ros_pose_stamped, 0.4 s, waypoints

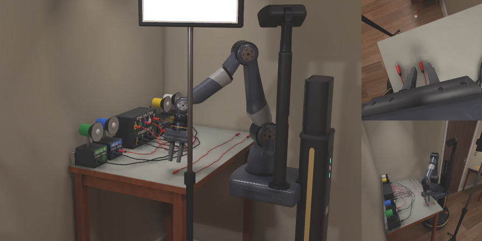R 347 297 861, 1 31 -95, 100 -2 1, 28. Base. Camera -654 2156 1563, 45 -86 -25, -89 -46 0
pose: {position: {x: 0.3469, y: 0.2970, z: 0.8609}, orientation: {x: -0.706, y: -0.691, z: -0.116, w: 0.108}}
gripper: {position: 0.0277}
base: {forward: 0.0000, left: 0.0000, turn_left: 0.000}

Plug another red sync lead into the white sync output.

pose: {position: {x: 0.3387, y: 0.2940, z: 0.8472}, orientation: {x: -0.705, y: -0.692, z: -0.113, w: 0.110}}
base: {forward: -0.0002, left: 0.0000, turn_left: 0.000}
